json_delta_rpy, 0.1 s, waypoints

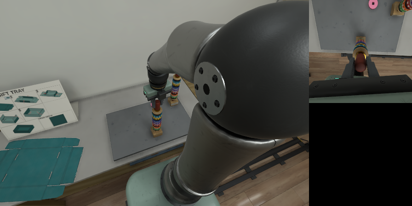R 357 -12 326, 0 1 -100, 14 -99 -1, 28. Base. Head -19 52. Camera 3 125 818, 58 -20 -79, -33 -94 0

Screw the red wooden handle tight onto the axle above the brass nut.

{"arm": {"position": {"x": -0.1, "y": 0.2, "z": 0.2}, "rotation": {"roll": 0.0, "pitch": -0.1, "yaw": -3.1}, "grip": 0.36}, "base": {"forward": -0.2, "left": 0.5, "turn_left": 0.0}, "head": {"pan": -0.2, "tilt": -0.1}}
